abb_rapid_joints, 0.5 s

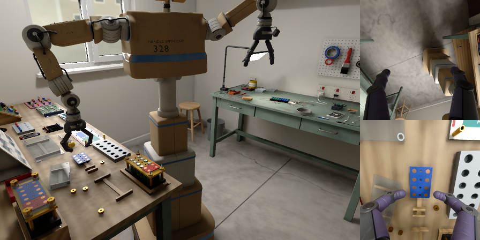R joints 45 86 -110 111 -27 -21 -7, 122 -489 865, 0 0 -100, -33 94 0, 54, tips 0 -36 135, 0 35 135. L joints 134 39 -116 108 -84 33 -118, 362 303 1243, 0 0 -100, 0 -100 0, 126, tips 0 75 146, 0 -74 147. Torso joints 667. Base. Camera 1157 -440 1371, -85 38 -36, 41 91 0
T_ROB_R: MoveAbsJ [45.1,86.4,-110.2,110.8,-26.6,-21.3,-7.5], vmax, fine, tool0;
T_ROB_R: g_MoveTo 54.4;
T_ROB_R: Set_thumb [0.0,-36.1,134.5];
T_ROB_R: Set_index [0.0,34.8,135.3];
T_ROB_L: MoveAbsJ [134.4,39.1,-116.4,107.6,-83.7,32.6,-117.6], vmax, fine, tool0;
T_ROB_L: g_MoveTo 126.1;
T_ROB_L: Set_thumb [0.0,74.6,146.0];
T_ROB_L: Set_index [0.0,-74.0,146.6];
Set_torso [667.3];
Set_base [0.0,0.0,0.0];

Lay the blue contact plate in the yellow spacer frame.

T_ROB_R: MoveAbsJ [44.4,78.0,-117.4,101.8,-18.3,-19.8,-7.1], vmax, fine, tool0;
T_ROB_R: g_MoveTo 54.7;
T_ROB_R: Set_thumb [0.0,-35.3,134.4];
T_ROB_R: Set_index [0.0,35.1,135.4];
T_ROB_L: MoveAbsJ [134.4,39.1,-116.4,107.6,-83.8,32.7,-117.6], vmax, fine, tool0;
Set_base [-0.1,0.0,0.0];
